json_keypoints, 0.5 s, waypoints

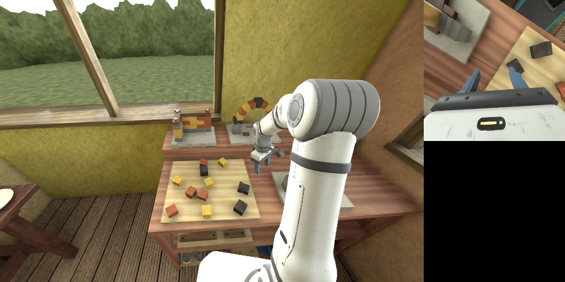R 526 -21 180, -5 -17 -98, -72 68 -8, 65. Base. Head 8 39. Camera 8 161 753, 77 10 -63, 13 -99 0
{"arm": {"points": [532.1, 0.1, 298.4, 556.6, -49.8, 183.9, 495.2, 8.3, 176.9]}, "base": [0.0, 0.0, 0.000], "head": [0.134, 0.687]}

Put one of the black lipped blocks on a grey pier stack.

{"arm": {"points": [505.5, 79.5, 214.8, 539.0, 39.5, 98.7, 457.4, 62.7, 98.1]}, "base": [0.2, 0.0, 0.000]}
